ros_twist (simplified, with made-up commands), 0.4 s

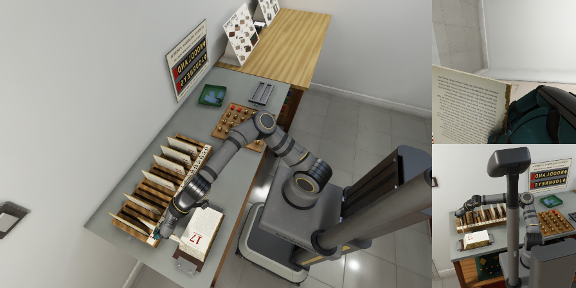R 467 385 195, 62 11 -78, -15 99 2, 0, tips 14 33 104, 18 47 105, 4 46 105. Base. Camera 206 451 887, 28 -52 -81, -90 -43 -4

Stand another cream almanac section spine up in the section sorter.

twist: {linear: {x: 0.222, y: 0.002, z: -0.039}, angular: {x: 0.02, y: -0.01, z: -0.02}}
gripper: {position: 0.000}
thumb: {thumb_x: 0.000, thumb_y: 0.000, thumb_z: 0.000}
index: {index_x: 0.000, index_y: 0.000, index_z: 0.000}
middle: {middle_x: 0.000, middle_y: 0.000, middle_z: 0.000}
cmd_vel: {linear: {x: 0.000, y: 0.000}, angular: {z: 0.000}}
